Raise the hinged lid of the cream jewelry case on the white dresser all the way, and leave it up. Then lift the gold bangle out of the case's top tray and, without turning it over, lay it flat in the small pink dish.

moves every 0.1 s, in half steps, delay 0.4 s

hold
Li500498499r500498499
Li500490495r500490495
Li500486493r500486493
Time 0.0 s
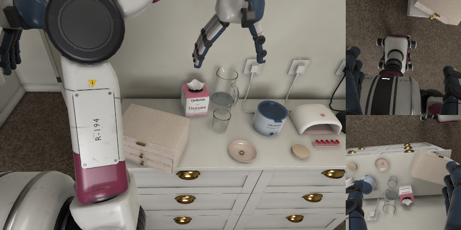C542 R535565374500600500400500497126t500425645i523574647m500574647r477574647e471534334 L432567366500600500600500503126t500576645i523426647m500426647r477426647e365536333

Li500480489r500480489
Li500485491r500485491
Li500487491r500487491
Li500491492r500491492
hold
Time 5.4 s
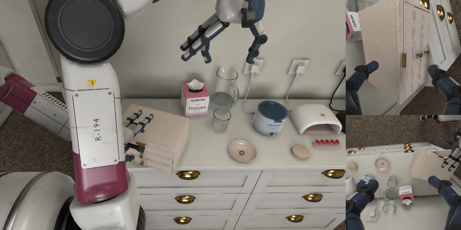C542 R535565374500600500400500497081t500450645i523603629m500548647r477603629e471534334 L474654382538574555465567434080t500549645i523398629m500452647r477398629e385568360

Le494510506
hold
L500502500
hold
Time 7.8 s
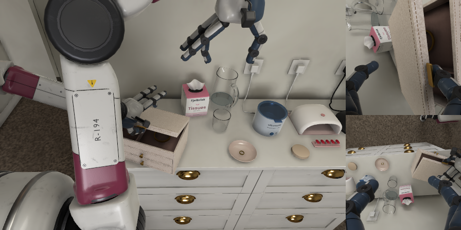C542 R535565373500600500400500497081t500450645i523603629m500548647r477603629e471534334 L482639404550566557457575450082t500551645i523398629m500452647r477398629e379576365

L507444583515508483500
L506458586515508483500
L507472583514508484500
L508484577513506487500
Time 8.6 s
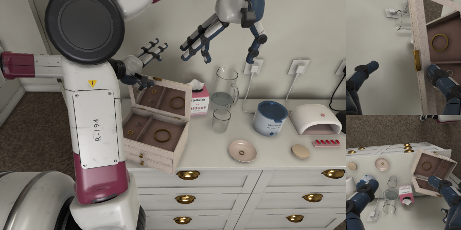C542 R535565374500600500400500497081t500450645i523603629m500548647r477603629e471535334 L487613435568540562471592473079t500548645i523398629m500452647r477398629e375578367

L506502513
Lt500501500
Lt500501500
hold
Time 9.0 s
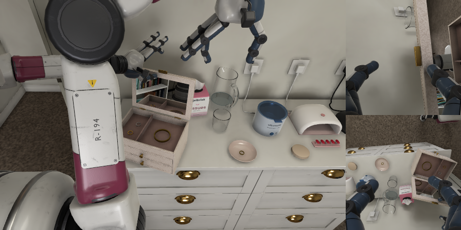C542 R535565374500600500400500497081t500450645i523603629m500548647r477603629e471534334 L489613445571533562475594479079t500548645i523398629m500452647r477398629e378584369

hold
Re504494491
Re510484475 Lt500501500
Re517480463
Re521480461
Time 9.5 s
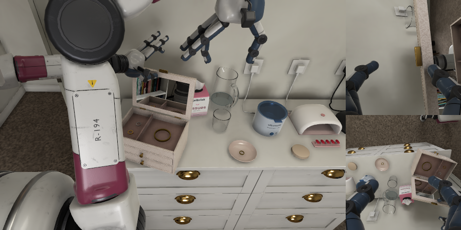C542 R535565374500600500400500497081t500450645i523603629m500548647r477603629e471534334 L489613446571533562475594479080t500549645i523398629m500452647r477398629e380584368

R498506504500502500500t500506498m500493496e513486468 L494502499t500501500
R492522510500510500500t500511491m500488489 L475502487
R481544514500518500500t500511490m500487486 L453500473
R470562523500524500500t500509490m500488488 L436496458
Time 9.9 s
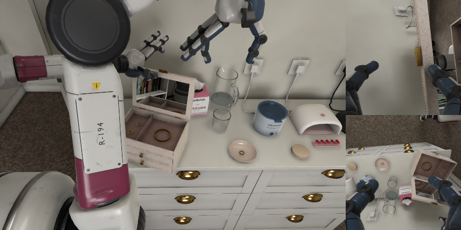C542 R535565373500600500400500497081t500450645i523603629m500548647r477603629e473532330 L489613446571533562475594479080t500550645i523398629m500452647r477398629e380584368

R465574527500530500500t500511489m500489493 L426494449
R463586528501534502500t500509492m500489497e448522530 L422494443t500499500e396500503
R460592530503538501500m500489499e446528534 L419496442e396502496
R459594533502538499500t500503498m500495500e454526529 L416496444e401498489
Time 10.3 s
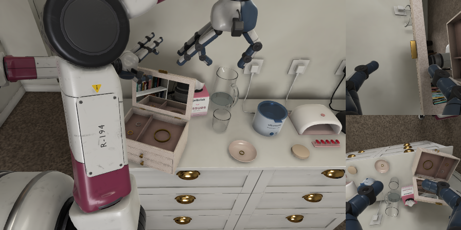C542 R533570375500600500400500504059t500459639i523603629m500536637r477603629e472531327 L484613443571533562475594479080t500550645i523398629m500452647r477398629e372584370

R461594532500538500500t500503500m500495500e472514512 L417494443e404494482
R461594529501538502500t500506502e489504502 L419494442
R460592530501538502500t500506501e497500499 L419494442
R459592533503536501500t500505501e498504508 L417496443
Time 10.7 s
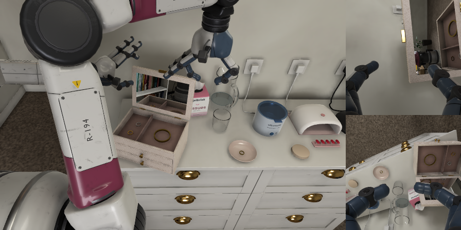C542 R524590382500600500405500532033t500471628i523603629m500522630r477603629e462535333 L465612430571532562475595479080t500550645i523398629m500452647r477398629e351584371

R459594533503536501500t500504500e496510517 L422496447
R458594531501538502500t500504500e501514521 L433498452
R461594532501538502500t500502498i500499501m500495498r500499501e496520528 L445498461
R462594530502538499500t500501500i500499500m500500501r500499500e500522531 L460498470
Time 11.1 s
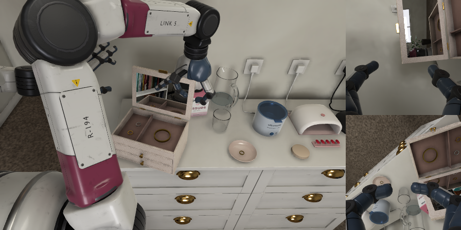C542 R515611389499600500418499557025t500476629i523603629m500518630r477603629e458537335 L448610418571532562476595479080t500549645i523398629m500452647r477398629e331583367

R465592527502536499500t500502499i500499501m500495498r500499501e506520529 L474498481
R471590521503530501500t500501501i500501499m500502501r500501499e515520531 L489500490
R477586519501526502500e510524534
R481582514501524502500e512526535 L500500500
